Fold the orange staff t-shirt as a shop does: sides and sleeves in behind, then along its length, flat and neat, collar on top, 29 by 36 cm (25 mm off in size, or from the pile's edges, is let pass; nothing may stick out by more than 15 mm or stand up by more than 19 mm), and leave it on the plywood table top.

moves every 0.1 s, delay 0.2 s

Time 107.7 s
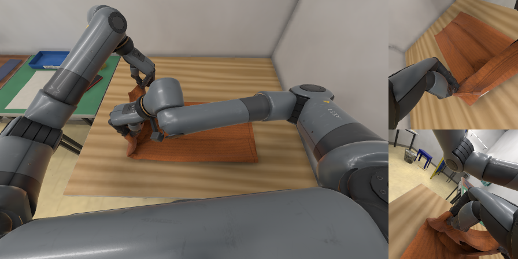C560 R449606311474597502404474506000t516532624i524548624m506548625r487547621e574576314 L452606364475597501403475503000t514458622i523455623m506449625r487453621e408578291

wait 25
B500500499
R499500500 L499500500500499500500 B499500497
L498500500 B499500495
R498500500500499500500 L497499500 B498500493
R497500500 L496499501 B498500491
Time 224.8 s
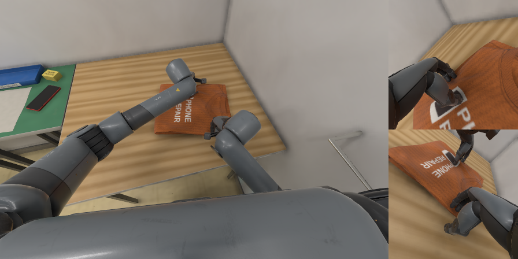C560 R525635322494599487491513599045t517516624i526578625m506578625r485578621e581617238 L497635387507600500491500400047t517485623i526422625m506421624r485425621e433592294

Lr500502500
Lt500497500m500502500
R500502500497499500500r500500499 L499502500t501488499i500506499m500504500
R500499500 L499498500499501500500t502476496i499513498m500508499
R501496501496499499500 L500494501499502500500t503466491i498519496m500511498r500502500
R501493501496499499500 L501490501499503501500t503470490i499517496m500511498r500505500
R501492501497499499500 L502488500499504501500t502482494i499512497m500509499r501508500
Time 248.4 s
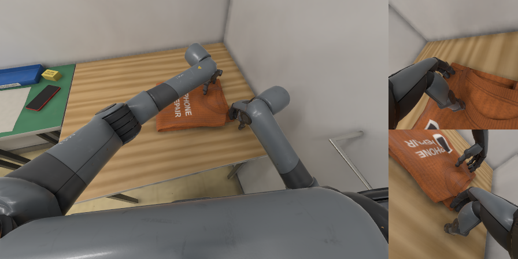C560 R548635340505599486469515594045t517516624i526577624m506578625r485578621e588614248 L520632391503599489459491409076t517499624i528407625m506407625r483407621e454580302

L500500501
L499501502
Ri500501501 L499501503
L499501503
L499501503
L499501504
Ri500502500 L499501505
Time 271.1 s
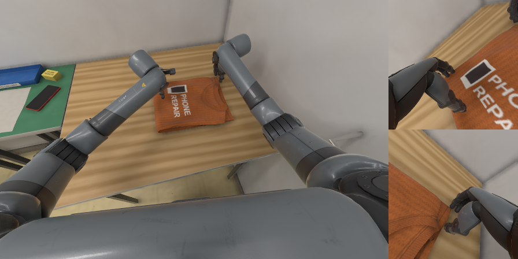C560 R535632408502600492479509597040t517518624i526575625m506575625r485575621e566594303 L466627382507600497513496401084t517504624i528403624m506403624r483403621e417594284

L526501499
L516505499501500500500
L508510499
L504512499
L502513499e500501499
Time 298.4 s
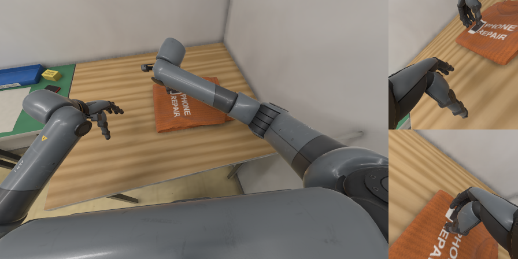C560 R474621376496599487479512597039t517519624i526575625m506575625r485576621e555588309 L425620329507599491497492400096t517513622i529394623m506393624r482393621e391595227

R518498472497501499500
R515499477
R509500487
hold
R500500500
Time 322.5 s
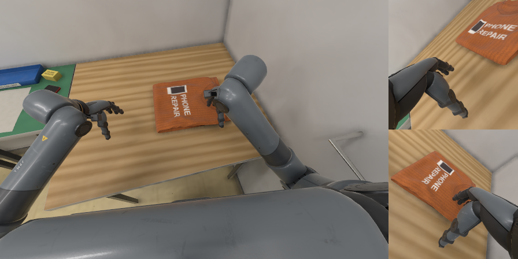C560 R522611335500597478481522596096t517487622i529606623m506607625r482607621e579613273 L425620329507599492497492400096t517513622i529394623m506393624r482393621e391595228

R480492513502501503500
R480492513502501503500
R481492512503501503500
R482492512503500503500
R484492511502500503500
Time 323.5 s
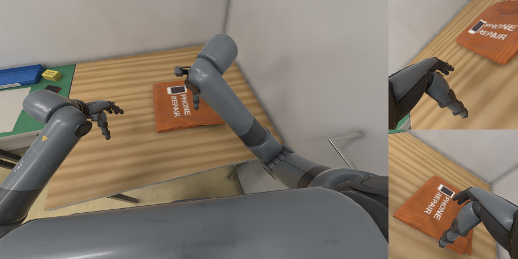C560 R501603349489598486482512598096t517487622i529606623m506607625r482607621e566608287 L425620329507599492497492400096t517513622i529394623m506393624r482393621e391595227

hold
hold
hold
hold
hold
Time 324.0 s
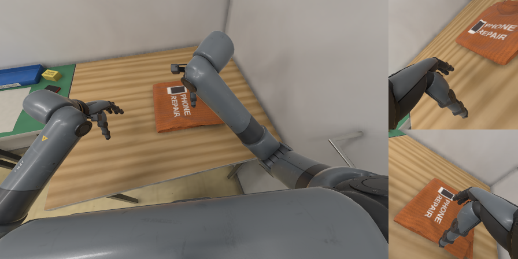C560 R499602350488598487482511598096t517487622i529606623m506607625r482607621e564608288 L425620329507599492497492400096t517513622i529394623m506393624r482393621e391595228

hold
hold
hold
hold
hold
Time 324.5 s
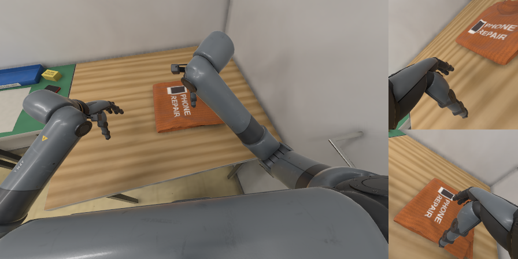C560 R499602350488598487482511598096t517487622i529606623m506607625r482607621e564608288 L425620329507599492497492400096t517513622i529394623m506393624r482393621e391595227

done
